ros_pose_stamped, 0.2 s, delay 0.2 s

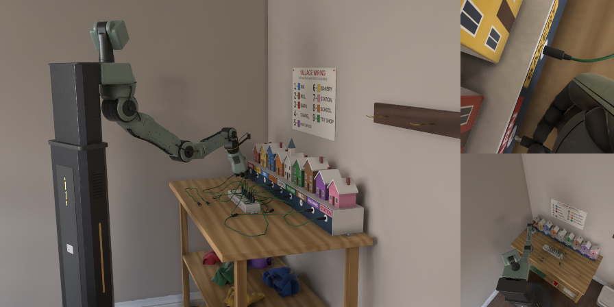R 892 64 42, 69 42 -59, -31 -57 -76, 0, tips 24 42 128, 25 65 131, 8 54 75, -14 52 67. Base. Camera -1096 -1793 613, 70 69 -17, 70 -71 -2
pose: {position: {x: 0.8916, y: 0.0638, z: 0.0418}, orientation: {x: -0.839, y: 0.305, z: -0.283, w: 0.351}}
gripper: {position: 0.0000}
thumb: {thumb_x: 0.0237, thumb_y: 0.0417, thumb_z: 0.1283}
index: {index_x: 0.0248, index_y: 0.0654, index_z: 0.1308}
middle: {middle_x: 0.0083, middle_y: 0.0542, middle_z: 0.0748}
ring: {ring_x: -0.0145, ring_y: 0.0523, ring_z: 0.0665}
base: {forward: 0.0000, left: 0.0000, turn_left: 0.000}

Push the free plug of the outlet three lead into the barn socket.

pose: {position: {x: 0.8992, y: 0.0592, z: 0.0433}, orientation: {x: -0.839, y: 0.305, z: -0.283, w: 0.352}}
thumb: {thumb_x: 0.0255, thumb_y: 0.0490, thumb_z: 0.1252}
index: {index_x: 0.0264, index_y: 0.0575, index_z: 0.1258}
middle: {middle_x: 0.0082, middle_y: 0.0549, middle_z: 0.0740}
ring: {ring_x: -0.0145, ring_y: 0.0523, ring_z: 0.0666}
base: {forward: -0.0001, left: 0.0000, turn_left: 0.000}
